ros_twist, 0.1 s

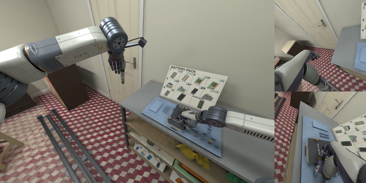R 412 -391 41, -1 0 -100, 99 11 -1, 3, tips 18 34 106, 18 58 107, 6 45 63, -10 42 56, -22 42 51. L 589 -40 341, 0 0 -100, -100 0 0, 96, tips 15 12 123, 21 -106 124, 4 -106 125, -13 -107 122, -28 -104 102. Base. Camera 135 -20 560, 79 -18 -58, -23 -97 0

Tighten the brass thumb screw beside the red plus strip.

right_twist: {linear: {x: -0.002, y: -0.002, z: 0.008}, angular: {x: -0.03, y: -0.06, z: -1.57}}
right_gripper: {position: 0.000}
right_thumb: {thumb_x: 0.000, thumb_y: 0.000, thumb_z: 0.000}
right_index: {index_x: 0.000, index_y: 0.000, index_z: 0.000}
right_middle: {middle_x: 0.000, middle_y: 0.000, middle_z: 0.000}
right_ring: {ring_x: 0.000, ring_y: 0.000, ring_z: 0.000}
right_little: {little_x: 0.000, little_y: 0.000, little_z: 0.000}
left_twist: {linear: {x: 0.000, y: 0.000, z: 0.000}, angular: {x: 0.00, y: 0.00, z: 0.00}}
left_gripper: {position: 0.096}
left_thumb: {thumb_x: 0.000, thumb_y: 0.000, thumb_z: 0.000}
left_index: {index_x: 0.000, index_y: 0.000, index_z: 0.000}
left_middle: {middle_x: 0.000, middle_y: 0.000, middle_z: 0.000}
left_ring: {ring_x: 0.000, ring_y: 0.000, ring_z: 0.000}
left_little: {little_x: 0.000, little_y: 0.000, little_z: 0.000}
cmd_vel: {linear: {x: 0.000, y: 0.000}, angular: {z: 0.00}}
